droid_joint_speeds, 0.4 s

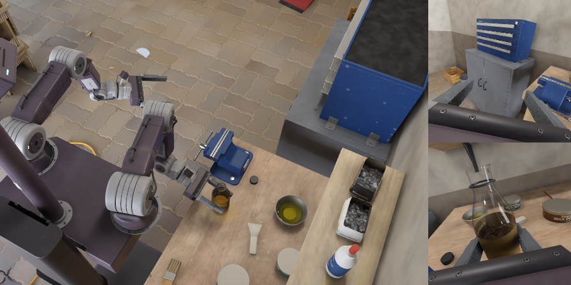R joints -17 91 101 -77 67 12, 315 -354 101, 0 -94 -33, -100 0 1, 61. L joints 9 78 88 117 68 4, 597 55 193, 62 -73 -27, -78 -61 -13, 110. Torso joints 891. Camera -250 -582 1452, 48 24 -84, 46 -89 1

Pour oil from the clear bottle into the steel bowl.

[-0.01, 0.14, -0.16, 0.02, 0.00, -0.02, 0.49, 0.00, 0.00, 0.00, 0.00, 0.00, 0.00, 0.00, 0.000]
